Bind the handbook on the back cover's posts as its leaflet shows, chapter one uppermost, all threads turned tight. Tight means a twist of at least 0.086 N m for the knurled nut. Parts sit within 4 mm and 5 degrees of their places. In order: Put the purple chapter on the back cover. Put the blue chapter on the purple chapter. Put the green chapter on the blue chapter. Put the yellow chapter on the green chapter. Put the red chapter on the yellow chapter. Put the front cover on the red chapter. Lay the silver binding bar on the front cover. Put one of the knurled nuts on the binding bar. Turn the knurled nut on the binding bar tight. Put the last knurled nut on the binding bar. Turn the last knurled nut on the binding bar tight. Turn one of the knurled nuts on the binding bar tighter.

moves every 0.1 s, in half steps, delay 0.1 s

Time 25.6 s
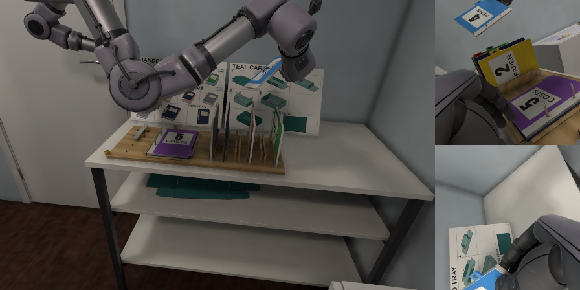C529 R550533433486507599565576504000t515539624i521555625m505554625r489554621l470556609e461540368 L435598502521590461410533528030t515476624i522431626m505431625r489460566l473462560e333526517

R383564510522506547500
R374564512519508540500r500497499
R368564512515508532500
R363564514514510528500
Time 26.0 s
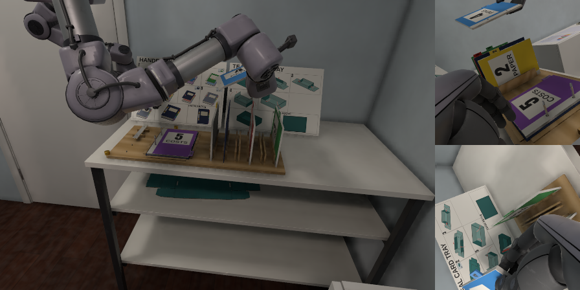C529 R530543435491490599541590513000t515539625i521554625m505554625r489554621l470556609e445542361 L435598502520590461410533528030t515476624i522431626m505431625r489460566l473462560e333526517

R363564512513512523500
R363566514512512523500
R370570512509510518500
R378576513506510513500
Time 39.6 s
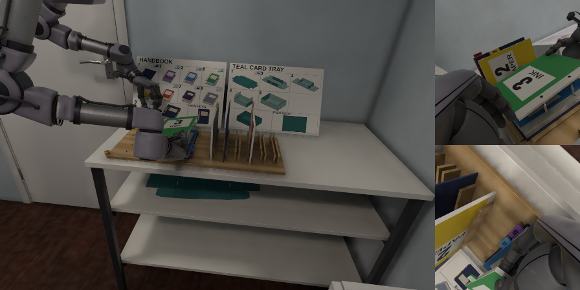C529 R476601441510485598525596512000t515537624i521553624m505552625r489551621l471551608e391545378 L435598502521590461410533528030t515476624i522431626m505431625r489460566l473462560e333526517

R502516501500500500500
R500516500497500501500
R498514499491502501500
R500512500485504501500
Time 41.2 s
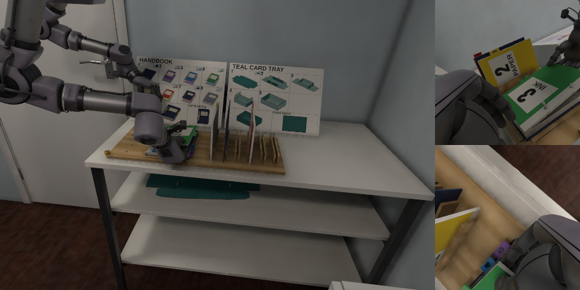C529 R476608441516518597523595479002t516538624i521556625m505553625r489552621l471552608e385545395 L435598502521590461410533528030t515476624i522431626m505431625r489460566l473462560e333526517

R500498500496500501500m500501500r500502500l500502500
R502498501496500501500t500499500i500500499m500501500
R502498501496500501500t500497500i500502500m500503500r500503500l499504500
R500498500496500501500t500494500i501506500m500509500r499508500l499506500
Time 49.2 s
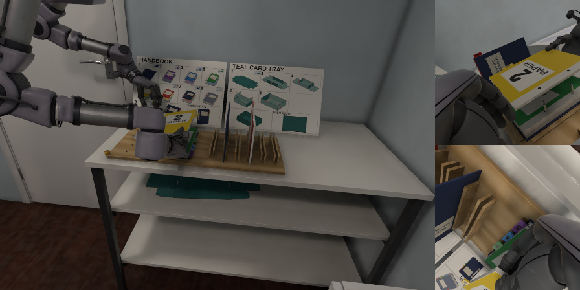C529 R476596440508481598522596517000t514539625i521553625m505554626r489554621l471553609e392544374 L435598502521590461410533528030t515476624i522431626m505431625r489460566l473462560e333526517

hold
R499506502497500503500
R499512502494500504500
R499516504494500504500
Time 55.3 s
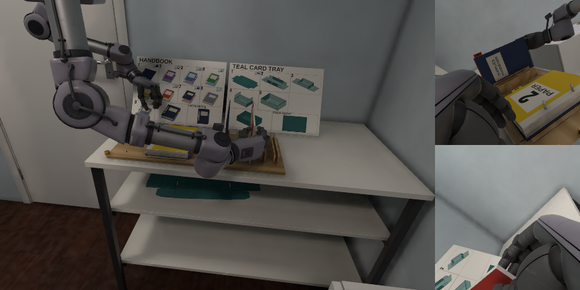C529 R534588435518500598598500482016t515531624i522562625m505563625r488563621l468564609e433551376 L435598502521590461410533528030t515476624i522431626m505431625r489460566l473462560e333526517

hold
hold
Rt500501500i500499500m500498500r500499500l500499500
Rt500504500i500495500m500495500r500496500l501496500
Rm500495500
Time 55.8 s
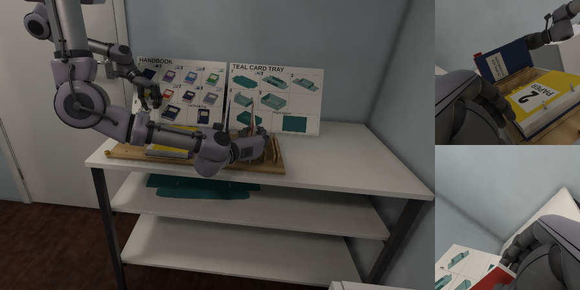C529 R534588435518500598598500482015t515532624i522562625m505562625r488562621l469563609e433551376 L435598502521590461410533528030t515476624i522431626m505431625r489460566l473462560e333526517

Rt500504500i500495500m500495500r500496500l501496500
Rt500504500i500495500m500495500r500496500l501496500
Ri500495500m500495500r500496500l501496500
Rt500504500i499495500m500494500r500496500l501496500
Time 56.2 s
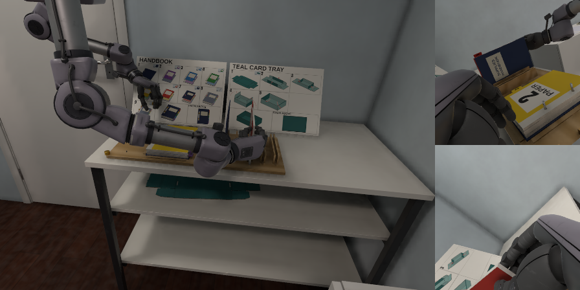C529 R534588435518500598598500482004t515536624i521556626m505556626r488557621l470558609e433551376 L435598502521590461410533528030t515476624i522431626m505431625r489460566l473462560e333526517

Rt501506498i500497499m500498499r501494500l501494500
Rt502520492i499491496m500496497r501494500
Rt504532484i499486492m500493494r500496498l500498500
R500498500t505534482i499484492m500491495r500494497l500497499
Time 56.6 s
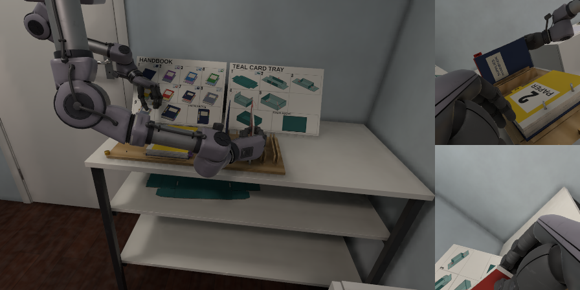C529 R534588435518500598598500482002t515537624i521553625m505554626r489554622l470554610e433551376 L435598502521590461410533528030t515476624i522431626m505431625r489460566l473462560e333526517

R498490499497500501500t505533483i499483492m500490495l500496499
R498478499491500503500t505532484r500495498l500496499
R497460501484500503500l500496499
R499442502478500503500l500496499
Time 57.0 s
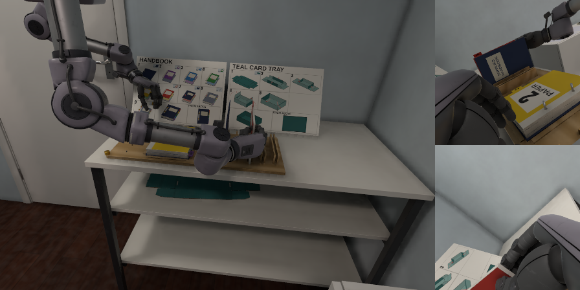C529 R534587435518503598598500482000t514539624i521553625m505554625r489554622l470555610e431551375 L435598502521590461410533528030t515476624i522431626m505431625r489460566l473462560e333526517

R500426500476500503500
R502416501478502503500
R502414501479502506500
R508402501483502507500
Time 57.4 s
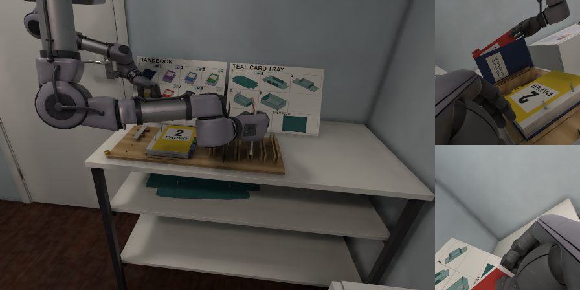C529 R534574435517520597599498483000t514538624i521553625m505554625r489554622l471554610e423551376 L435598502521590461410533528030t515476624i522431626m505431625r489460566l473462560e333526517

R517380499490500511500m500491496l499498499
R528366497496498518500l499499500
R544364495501496528500t505532483l498500500
R552380496507494538500
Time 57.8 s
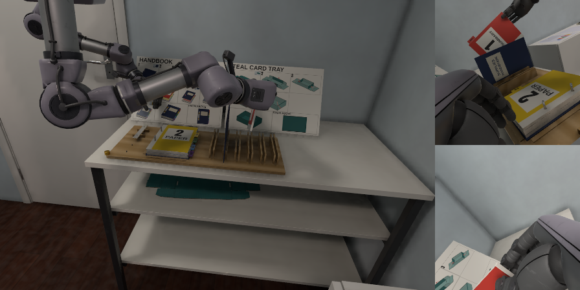C529 R537551435514530594599505484000t515539624i521554625m505553625r489552621l471551609e426552378 L435598502521590461410533528030t515476624i522431626m505431625r489460566l473462560e333526517

R550398495512490548500m500492496l500499500
R535426495515490557500
R516464497516490562500
R494498500520490561500
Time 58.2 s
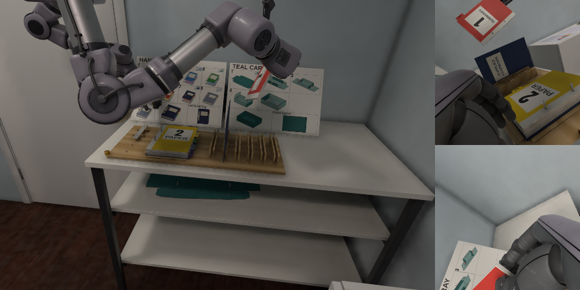C529 R546529434497525597590543492000t515539624i521554625m505553625r489552621l471551609e453544369 L435598502521590461410533528030t515476624i522431626m505431625r489460566l473462560e333526517

R476522503522492562500
R461540502524494562500
R444554505525498559500
R427564506524504554500
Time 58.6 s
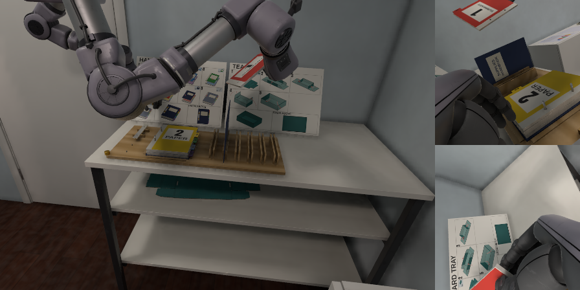C529 R541532434486508599567574503000t515539624i521554625m505553625r489552621l471551609e455541365 L435598502521590461410533528030t515476624i522431626m505431625r489460566l473462560e333526517

R407574508524508550500
R394580510521512545500
R389580510517514537500
R385580511515514532500
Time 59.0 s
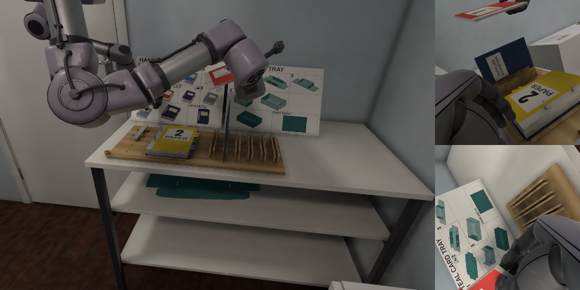C529 R521548436494486599535593515000t515538624i521554625m505553625r489552621l471551609e432543358 L435598502520590461410533528030t515476624i522431626m505431625r489460566l473462560e333526517

R381578512513512525500
R381576512509512518500
R378576513505510512500
R387580512503506505500
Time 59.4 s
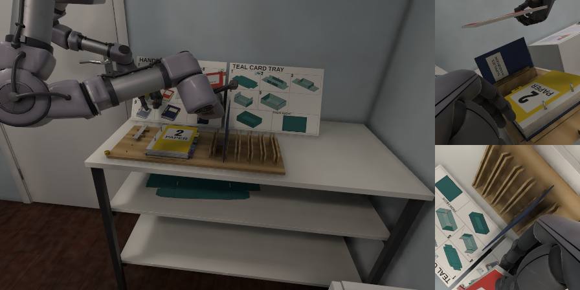C529 R500562438505479598522596520000t515538624i521554625m505553625r489553621l471551609e412543359 L435598502520590461410533528030t515476624i522431626m505431625r489460566l473462560e333526517

R402596510500504500500
R424608507
R454604506496500499500
R474592502494498498500
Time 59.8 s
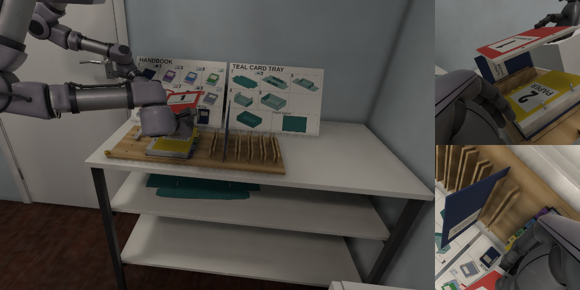C529 R478584440509478597521596519000t515538624i521553625m505553625r489553621l471551609e391542370 L435598502520590461410533528030t515476624i522431626m505431625r489460566l473462560e333526517

R489564501
R496538501
R500514500
R500504500500500500500
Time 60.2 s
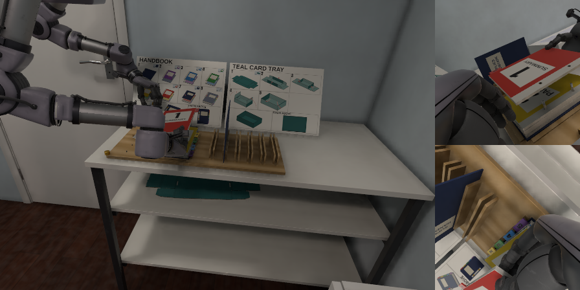C529 R476596440508481598522596517000t515538624i521553625m505553625r489553621l471551609e392544374 L435598502521590461410533528030t515476624i522431626m505431625r489460566l473462560e333526517

hold
hold
R501504503496502501500
R499512502492504499500 L503502497498500499500
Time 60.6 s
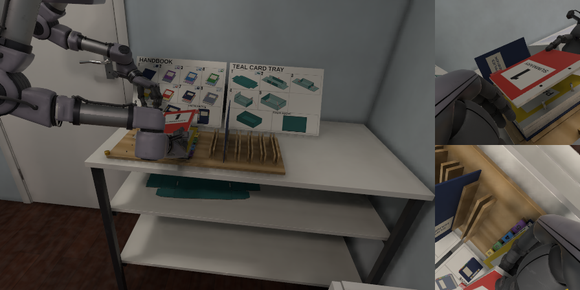C529 R476596440508481598522596516000t515538624i521553625m505553625r489553621l471551609e392544374 L435598502521590461410533528030t515476624i522431626m505431625r489460566l473462560e333526517

R499516504488504498500 L519504481494502498500
R499518504490504499500 L536506461489504496500
R501516503492502499500 L548508450485506495500
R499518502494502500500t506533483m500493497r500496498l500499500 L548508450485506495500
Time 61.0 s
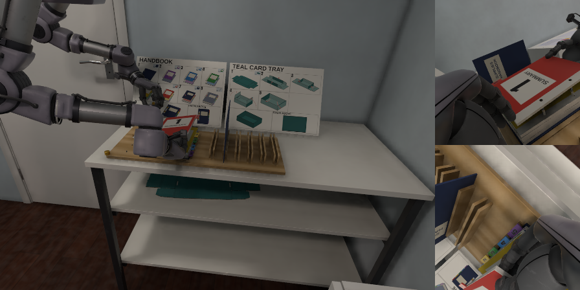C529 R476600441511489599524597508000t515538624i521553625m505553625r489553621l471551609e390545379 L440599496521587456411536528030t515476624i522431626m505431625r489460566l473462560e339532509

R499514502485504501500 L545508452485506495500
R500510500472506501500 L546508450485504495500
R500508500465508499500 L546508450485504495500
R500508500465508499500l500498499 L542508455487504496500
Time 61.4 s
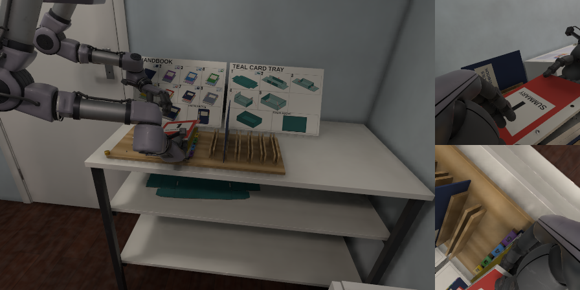C529 R476603441514503599524597494000t515538624i521554625m505553625r489552621l471550609e386545387 L449601486523581447413542527030t515476624i522431626m505431625r489460566l473462560e349539499

R500504500477506501500 L529504469490504497500
hold
R500500500498500499500t504531484i498480491l499500500
hold
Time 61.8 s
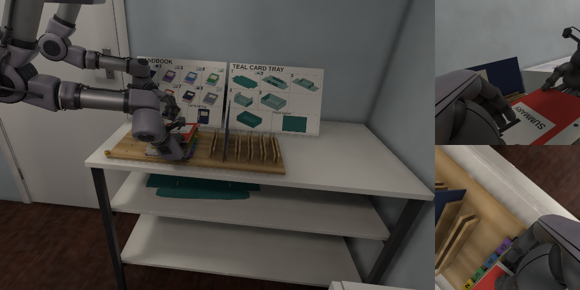C529 R476605441517516597523595480000t516539623i521555626m505553625r489551620l471549608e383544394 L454601480523578442415545526030t515476624i522431626m505431625r489460566l473462560e353542496

hold
R500500500498500499500t503524489i499484493m500494497r500498499 L500512500
R500500500496500501500t501508497i500495498m500498499r500499500 L500524500
R502498501496500501500t500499500i500501500m500501500r500501500 L500528500
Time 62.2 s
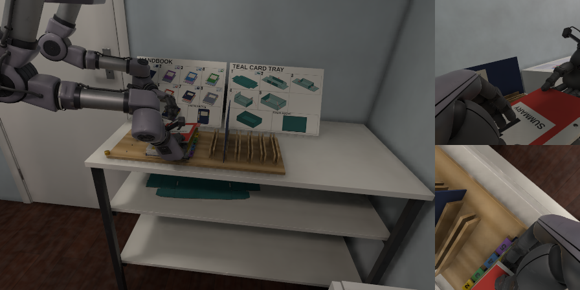C529 R476605441517517597524595479000t516539624i521555626m505553625r489552621l471550609e383544395 L454603480523578442415545526030t515476624i522431626m505431625r489460566l473462560e354542497

R501498503496500501500l500501500 L499526502
R500498500496500501500i500501500m500501500r500501500 L499516502
R500498500496500501500t500499500m500501500r500501500l500502500
R502498501496500501500t500497500i500503500m500503500r500503500l500501499 Lt497505502
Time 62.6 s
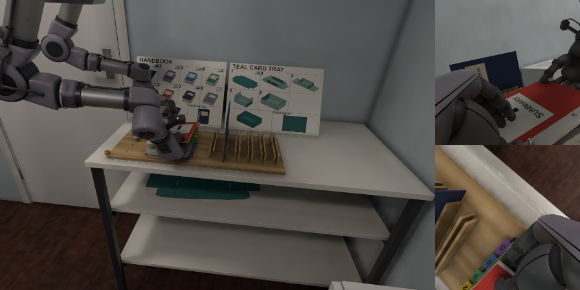C529 R476605441517521596523594476004t516537624i521557626m505555625r489554621l471552609e383544397 L454606481523578442415545526026t518472623i522431626m505431625r489460566l473462560e355543498

R502500501496500501500t500493500i501507499m500507499r500505500l498511501 Lt496506502
R502502494t499494500m500508499r499506500l498509500
R501506485498500499500i500505499m500505500r499508500l498509500 Lt495507502
R498512480t499499501i500501500m500505501 Lt494508501
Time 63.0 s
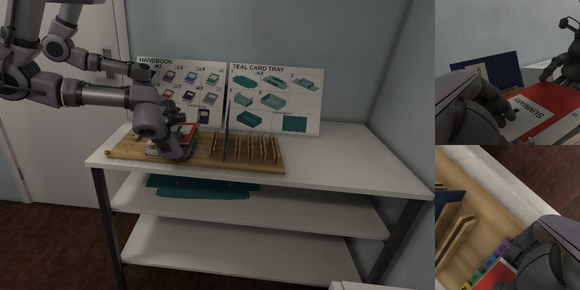C529 R476605441517523596523594474014t516532624i522563625m505559624r488558621l469560610e383544398 L454606481523578442415545526026t518472624i522431626m505431625r489460566l473462560e355543498

R496516480i500499501m500505502l500502500 Lt495507501
R494516479i500498500m500506502r500503501 L501506498500500500500
R495510477i500498500m500506502 L501502498t495507500
R498502468 L497482503
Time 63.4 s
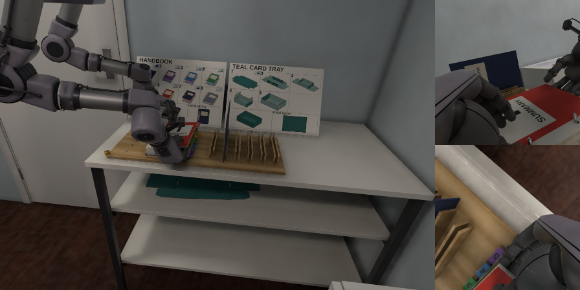C529 R475607436517523596523593473018t515531625i522565626m505563625r488563621l468564609e383544391 L454606481522578441414545526028t516474625i522431626m505431625r489460566l473462560e355543498

R503494457i500497499m500503501r500500501 L491460510504498499500
R512486458499500489500m500498500r500499500 L472462529510496503500t500501500
R524478466500498475500m500497499r500498500 L455476546515494505500t503496500
R535476482498496460500i500501500m500497499 L444488562517494506500
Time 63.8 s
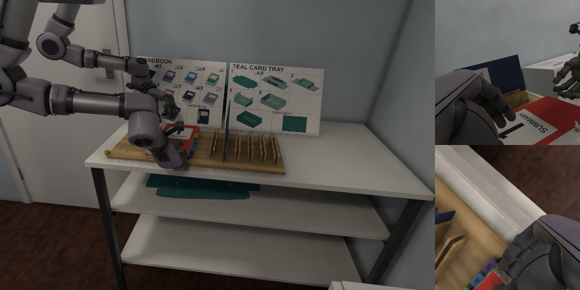C529 R477605428518523596528592473017t515531625i522562625m505565626r488564622l468564609e384542380 L450600485522581445413542527034t512480625i522431626m505431625r489460566l473462560e347538501

R546474494499494451500 L443490566519494506500
R551474498499494445500 L443492566519494506500t501498500
R551474498499494445500 L447492559517494506500
R554472496498494442500 L465496537511496504500
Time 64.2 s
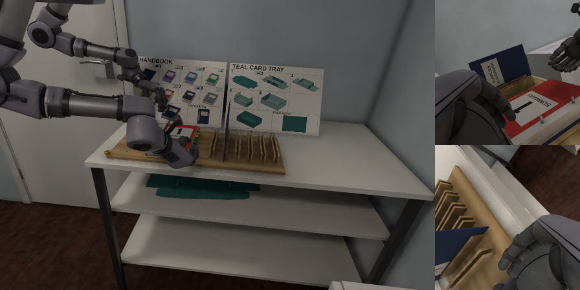C529 R485600427520517597555580475017t515531625i522563625m505563625r488563622l468564609e385542377 L440599497521587456411535528030t514476625i522431626m505431625r489460566l473462560e338531511

R553474498500494443500 L487498515
R554474496499496445500
R550474495498496447500
R547476498499494451500
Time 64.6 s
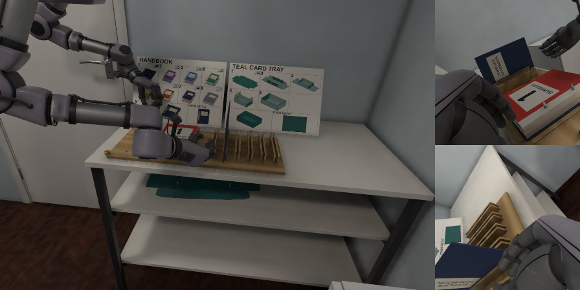C529 R497594427521509597585548477017t515531625i522563625m505563625r488563622l468564609e395543369 L436598502520590461410533528030t515476625i522431626m505431625r489460566l473462560e334526517

R545478498498494453500
R545478498498494453500
R547474498500494449500
R545474498500494456500
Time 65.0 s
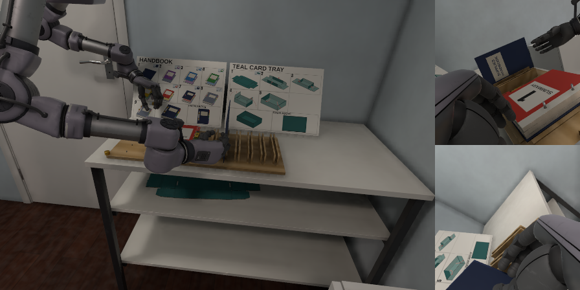C529 R505590426520504598596520480017t515531625i522563625m505563625r488563622l468564609e405544362 L435598502520590461410533528030t515476625i522431626m505431625r489460566l473462560e334526517

R527484496500498475500
R507496498
R496502501501500498500
R499500502
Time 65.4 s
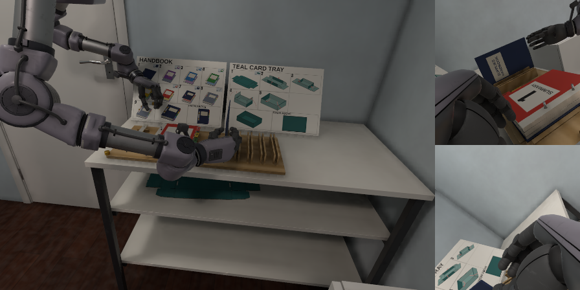C529 R511586426518500598598500482017t515531625i522563625m505563625r488563622l468564609e414545362 L436598502520590461410533528030t515476625i522431626m505431625r489460566l473462560e334526517

hold
R500500506
R500500519
R501500530
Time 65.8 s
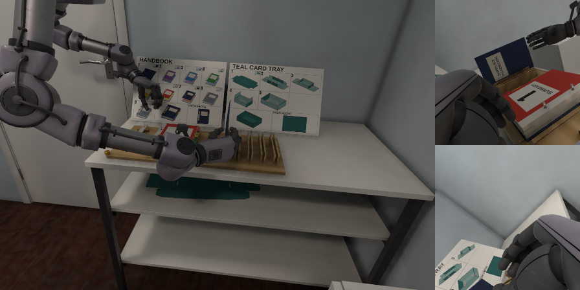C529 R511586426518500598598500482017t515531625i522563625m505563625r488563622l468564609e414545362 L435598502520590461410533528030t515476625i522431626m505431625r489460566l473462560e334526517

R502500532
R502498532
R502498532
R502500526
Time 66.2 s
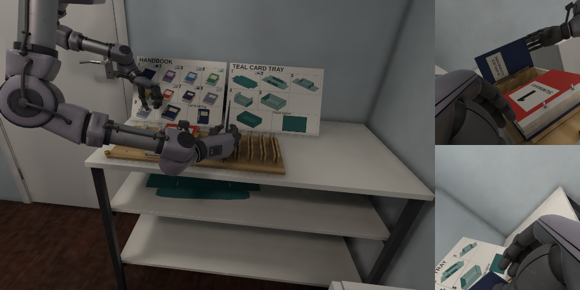C529 R512586433518500598598500482017t515531625i522563625m505563625r488563622l468564609e413548368 L435598502520590461410533528030t515476625i522431626m505431625r489460566l473462560e334526517

R501500515
hold
hold
hold
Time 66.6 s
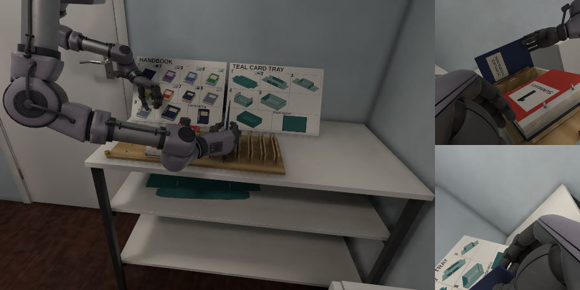C529 R512586436518500598598500482017t515531625i522563625m505563625r488563622l468564609e412549371 L435598502520590461410533528030t515476625i522431626m505431625r489460566l473462560e334526517

Rt500504499i500498500m500497500r500497500l501498500
Rt500506499i500497500m500495500r500495500l501496500
Ri500497500r500495500l501496500
Rt500504500i500496500m500495500r500495500l501496500
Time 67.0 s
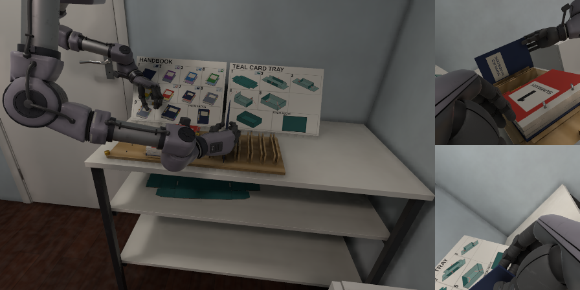C529 R512586436518500598598500482010t515535624i522561625m505559625r488559622l469561609e412549371 L435598502520590461410533528030t515476625i522431626m505431625r489460566l473462560e334526517

Ri500496500m500495500r500495500l501496500
Rt500503500i500496500m500495500r500494500l501496500
Rt500503500i500496500m500495500l501496500
Rt500499500i500496500m500496500r500499500l501495500
